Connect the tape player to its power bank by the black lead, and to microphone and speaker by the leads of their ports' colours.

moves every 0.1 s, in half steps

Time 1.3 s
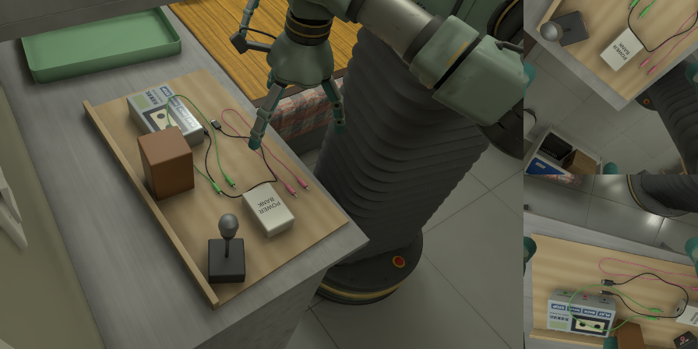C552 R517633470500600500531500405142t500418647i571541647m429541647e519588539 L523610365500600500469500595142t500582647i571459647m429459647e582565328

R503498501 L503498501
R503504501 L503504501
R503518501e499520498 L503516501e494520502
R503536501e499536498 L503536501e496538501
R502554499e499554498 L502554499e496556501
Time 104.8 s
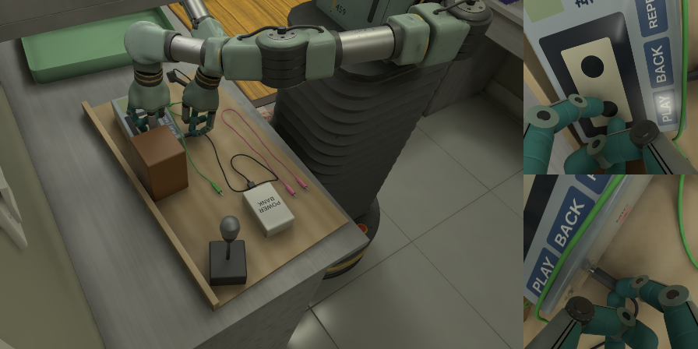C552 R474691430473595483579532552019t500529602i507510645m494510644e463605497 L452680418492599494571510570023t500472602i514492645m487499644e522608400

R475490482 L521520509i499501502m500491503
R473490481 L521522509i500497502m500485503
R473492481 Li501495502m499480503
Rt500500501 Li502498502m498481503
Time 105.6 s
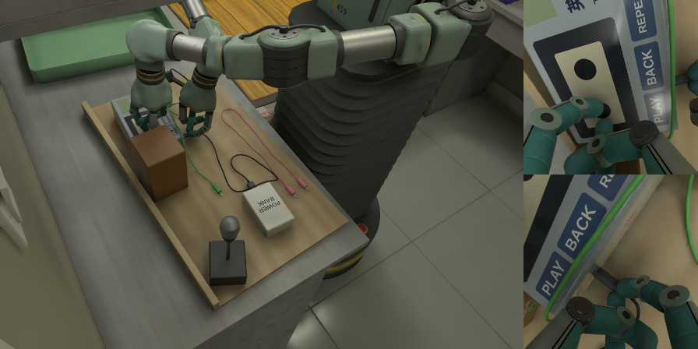C552 R472690428473595482579533552020t500529602i507511645m493510645e463605497 L453679419492600494571510570025t500472602i512490647m489486647e522607400

R523506514i488490492m513491492 L494508491
R523506514i488494493m513496493 L497506493
R520504511 Li502497500m498505500
Li504493501m497508500
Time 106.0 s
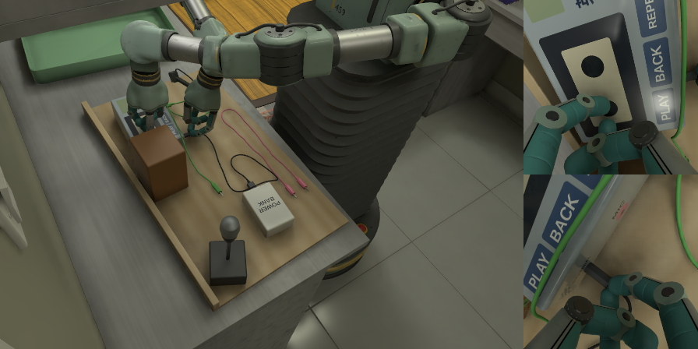C552 R474691430471594481578534552012t500529601i507503643m494502643e463606498 L451679418494600494571508570021t500472602i512497646m488489646e522607402

R514500507 Li505488501m496511500
Li506486502m495510501
Li507487503m494508502
Li506492504m493504503
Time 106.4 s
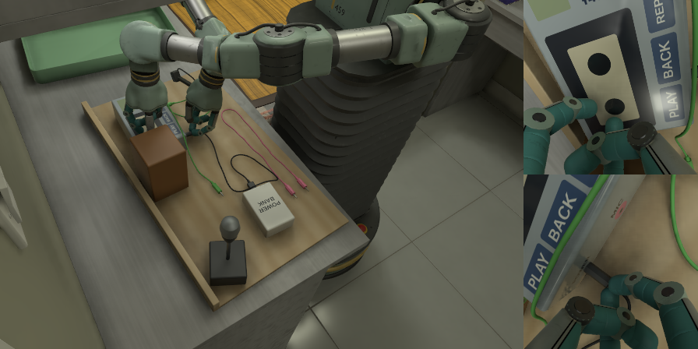C552 R475691431471594482578534552012t500528602i507502643m494502643e463606498 L451679417494600494571509570027t500472602i515484647m487497646e522607402

hold
hold
Lt500500499i497516498m501491500
Li495523496m501487499
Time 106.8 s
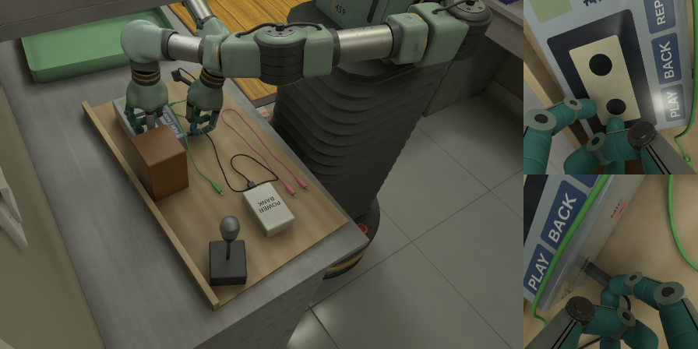C552 R476691431471594482579534552012t500529601i507503643m494503643e463606498 L451679418494600494571509570026t500472602i514486647m486495647e522607402

Ri510506501m490506501 Li494523495m502482498
Rt500500501i510505500m490505500 Lt500500501i494523494m501489498
Ri510504499m490504499 Li498513496m499499500
Ri508504501m492503501 Li503498501m497509503
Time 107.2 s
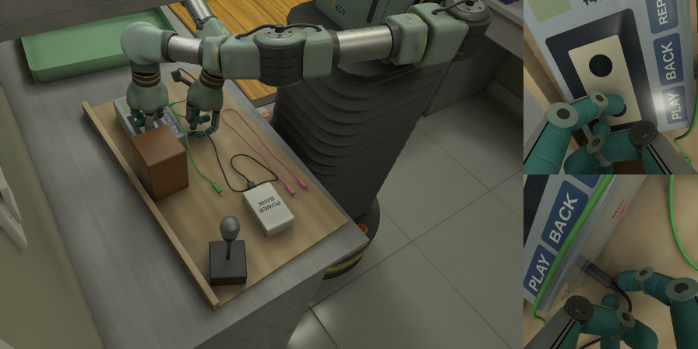C552 R476691431472594482579534552025t500529602i516507643m486507643e463606498 L451680418494600494571508570025t500472602i509511642m489483644e522608402

R502498499i501501503m498501503 Li505485504m498518502
Ri497500503m501500503 Li504483505m501520501
Rt500500499m503500502 Lt500500499m500520500
Ri496499501m503499501 Lm496518500
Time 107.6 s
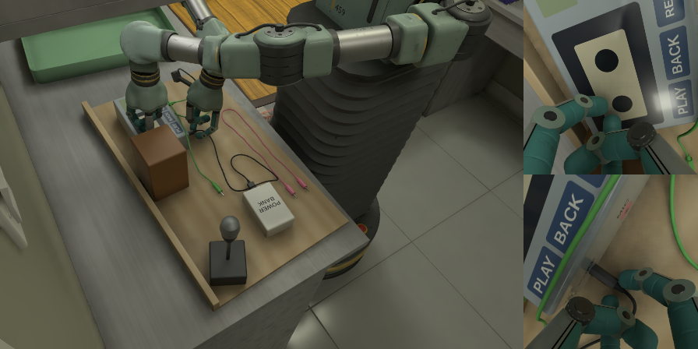C552 R476691431472594482579534552025t500529602i515508646m485508646e463606498 L451679417494600494571509570018t500472602i512495646m491499646e522607402

Rm502500501 Lt500500499i502495501m492513500
Ri498500501 Li503493501m488502501
Ri497499500 Li505491502m490492501
Rt500500501i496499500 Lt500500501i506492502m496485500
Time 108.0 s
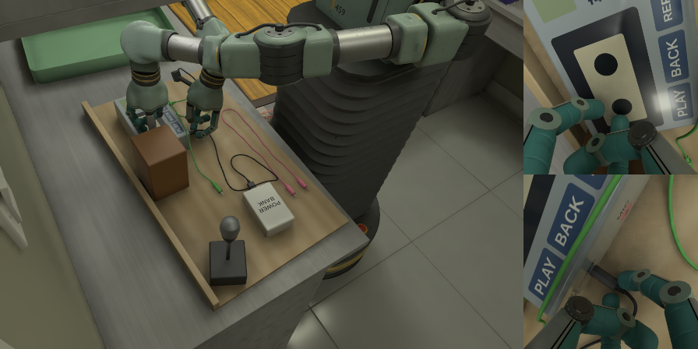C552 R476691431472594482579534552024t500529601i513508647m487508647e463606498 L451680418494600494571508570022t500472601i511490645m486502645e522608402

Ri496498499 Li508494504m498479500
Li511498505m496478501
Ri498498498 Li502504502m500495502
Ri499499498 Li503506502m501507502
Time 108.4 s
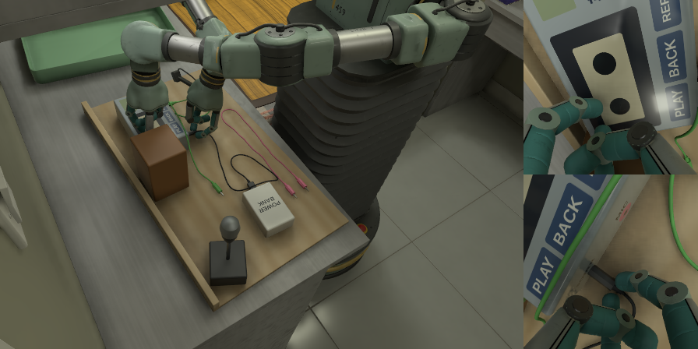C552 R476691431472594482579534552023t500529602i512507646m487508647e463606498 L451679418494600494571508570029t500472602i512490646m484483646e522607402

Ri501500498 Lt500500499i503508502
R502492499i502500499 L508502503i504508502m504514500
R504464499i503501499 L509486505m505519497
R509434496500496500500i502500500e497452499 L509462507i504503501m505521496
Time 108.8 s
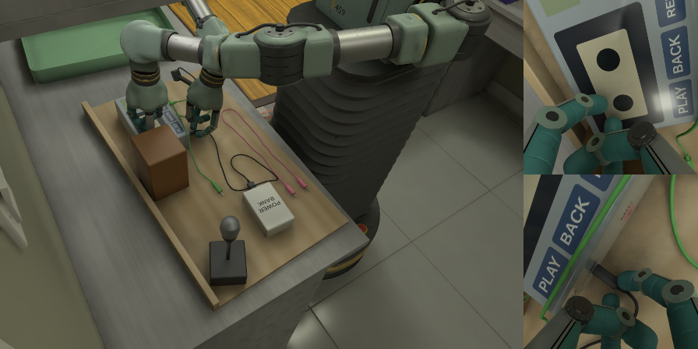C552 R476689431472594482578534552024t500529603i514508645m487508647e463605498 L451679418494600494571508570021t500472601i515497648m488499646e522607402

R526416485503474497500i501500501 L510432504t500500501i505500500m502508498e501468491
R550416474509450494500i499500501 L510406498i500495499m499494501
R579438455510428492500 L523396488502500499500i498495499m498488502
R603460439510416492500 L536398477i497496499m497489501
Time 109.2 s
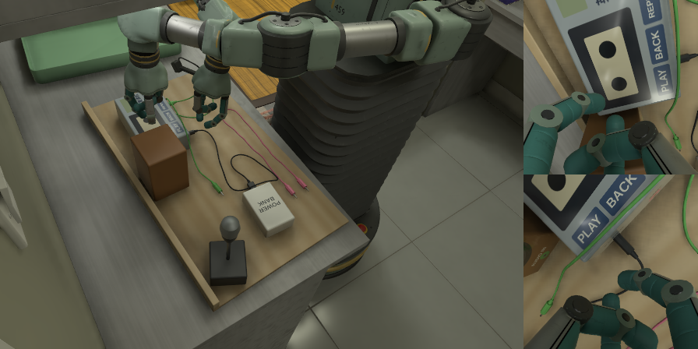C552 R484678426480596479563530571024t500529602i514508646m487508647e463595496 L453666417494600494571508570022t500472602i515494647m488497646e522600399

R617480432506412493500 L556412462503500497500m498494501
R625490426504410494500 L571428450503500497500
R629494424500410494500e530498419 L585444442503500497500t500500499
R631498424496408495500e537500414 L590452440503500497500
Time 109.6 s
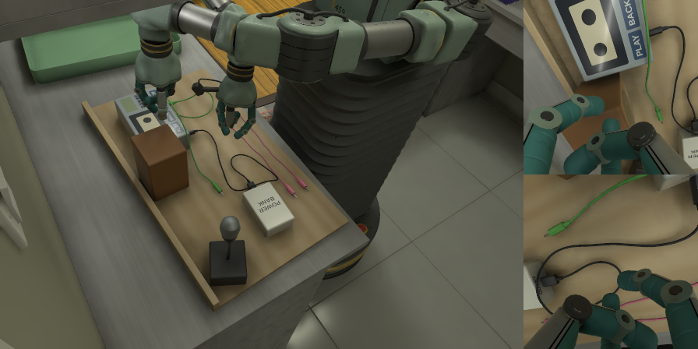C552 R503676415494597474523526594024t500529602i514508646m487508647e467593484 L463655410496600496571506570023t500472602i514492647m487493647e529591385

R629498424491408495500e537506420 L593458437503500497500
R628500427490410496500 L593462437503500497500
R622506429486410497500 L590464440503500497500
R614516435484412498500 L585466444t500500501
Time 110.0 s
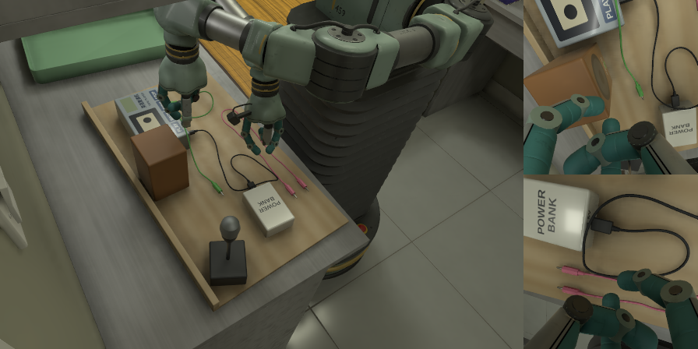C552 R523677403510595470477531592024t500529602i514508646m487508647e474594471 L477649400497600497571504570023t500472601i514492647m487493647e539586370

R593536448482422499500 L577468450503500497500
R571550461484438498500 L565474459
R541544479487460499500 L543482472
R520528492 L523488487
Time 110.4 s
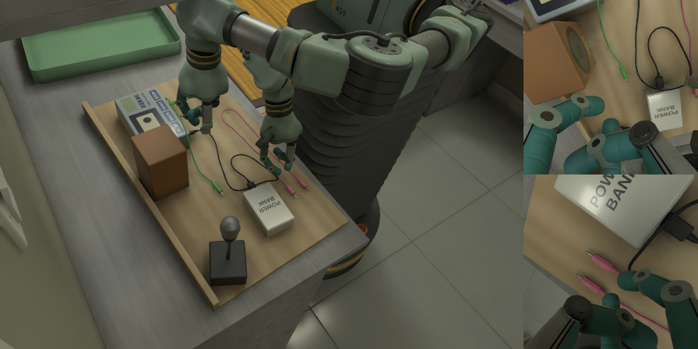C552 R534684396521592468450538577024t500529603i514508646m487508647e478601463 L486645393498600499572503570023t500472602i514492647m487493647e549583361

hold
hold
hold
hold
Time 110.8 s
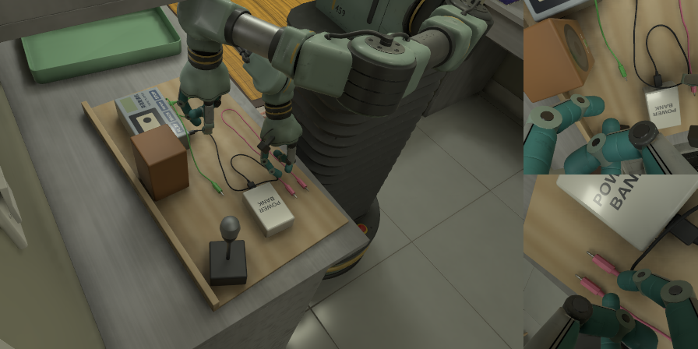C552 R534685396522592467448539576024t500529602i514508646m487508647e478603463 L487645393498600499572502570023t500472602i514492647m487493647e549582360

hold
hold
L500498504
R500498506
L498498505
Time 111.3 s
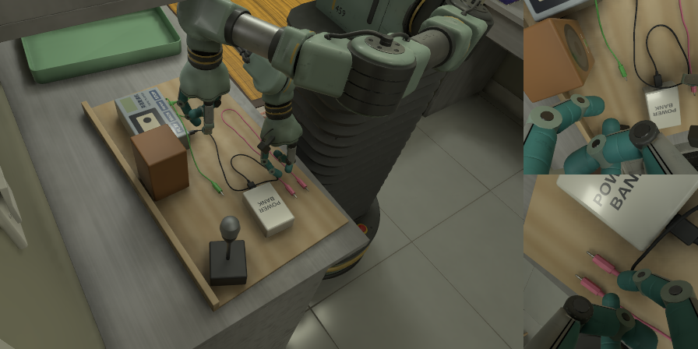C552 R534685396522592467448539576024t500529602i514508646m487508647e478603463 L487645393498600499572502570023t500472602i514492647m487493647e549582360

L500498504
hold
hold
hold
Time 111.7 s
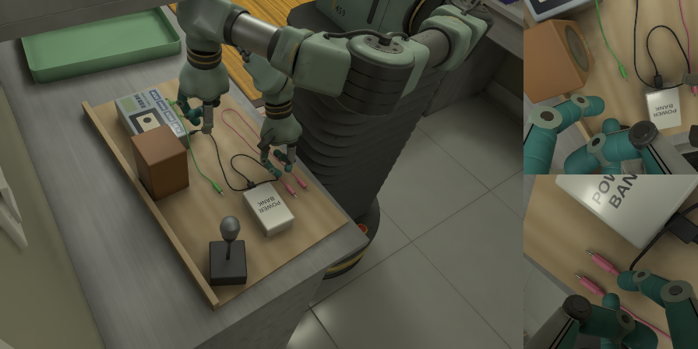C552 R534685397522592467448539576024t500529602i514508646m487508647e478603464 L486645393498600499571502570023t500472602i514492647m487493647e549582360

R508514493502498499500
R515532483502496499500
R516542485
R512540491
